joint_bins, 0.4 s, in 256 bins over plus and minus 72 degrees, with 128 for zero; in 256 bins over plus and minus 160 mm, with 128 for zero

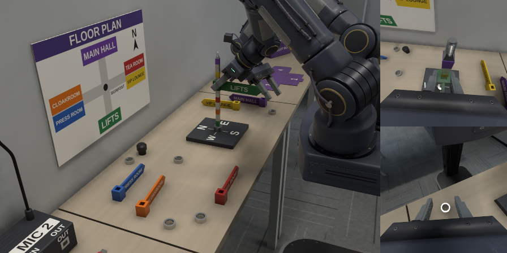R joints 15 51 -9 89 -9 78 9, 347 -296 829, -66 24 -71, 35 94 0, 52. L joints -25 50 24 113 -104 58 -58, 475 -52 936, 70 1 -71, 1 -100 0, 26. Torso joints 517. Base. Camera 17 1063 1381, 41 -80 -44, -90 -43 -4

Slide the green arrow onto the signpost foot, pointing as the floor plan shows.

129 130 128 127 128 126 128 121 129 151 119 126 104 131 151 52 128 128 128 128
